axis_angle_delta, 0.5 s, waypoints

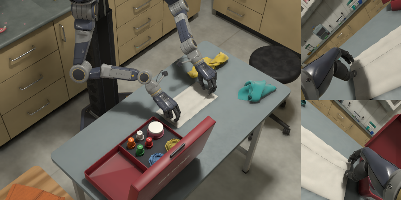R 542 -133 831, 26 0 -97, 97 0 26, 30, tips 15 24 124, 24 69 125, 6 69 125, -10 40 67, -21 39 60. L 557 123 831, 25 -3 -97, -96 11 -25, 30, tips 15 -25 125, 24 -69 125, 6 -69 126, -10 -40 66, -22 -39 59. Base. Camera 1310 -1147 2353, -45 50 -74, 74 67 0

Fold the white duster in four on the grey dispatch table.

right position: 0.1 0.0 -0.8; rotation: -0.40 -0.77 0.50 0.1; gripper: 3.0; thumb: 0.0 0.0 0.0; index: 0.1 0.0 0.0; middle: 0.0 0.0 0.0; ring: 0.0 0.0 -0.1; little: 0.0 0.0 -0.1
left position: 0.0 0.0 -0.8; rotation: -0.59 -0.80 0.06 0.1; gripper: 2.9; thumb: 0.0 -0.1 0.0; index: 0.0 0.0 0.0; middle: 0.0 0.0 0.0; ring: 0.0 0.0 0.0; little: 0.0 0.0 0.0
base: 0.0 0.0 0.0
